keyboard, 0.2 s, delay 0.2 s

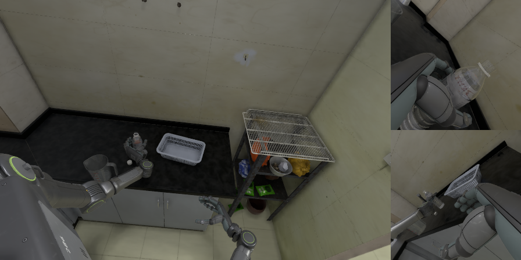R 117 895 387, -97 21 16, 16 0 99, 94, tips 18 0 148, 25 112 149, 5 112 149, -15 113 145, -32 110 129. L -294 909 833, 5 11 99, 100 0 -5, 85, tips 18 -4 148, 25 -107 149, 5 -106 149, -15 -107 145, -33 -107 130. Camera 1038, 7 68 73, 99 -10 0

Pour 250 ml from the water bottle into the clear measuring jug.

L> x11 thumb 0 -2 0 index 0 2 0 middle 0 3 0 ring 0 3 0 little 0 2 0
